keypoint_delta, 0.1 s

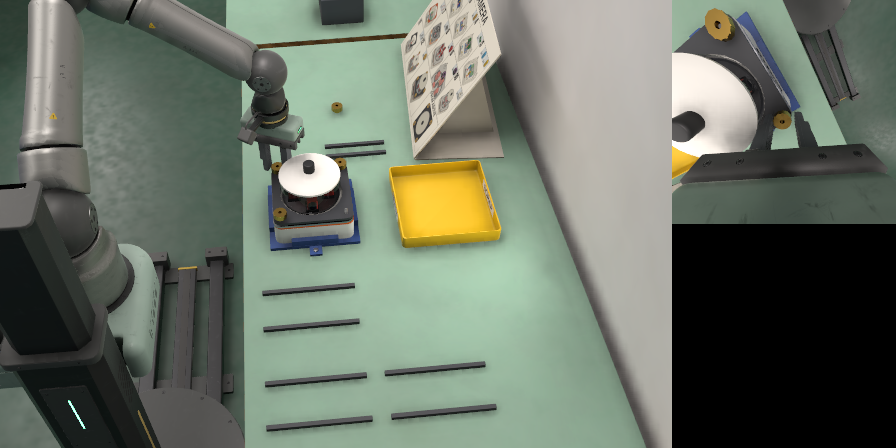R -145 1029 1103, 1 100 -1, -94 1 34, 30. Base. Camera 1912, -2 74 68, 100 3 0

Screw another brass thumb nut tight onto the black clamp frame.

R492498507527493492508503478 B500500500
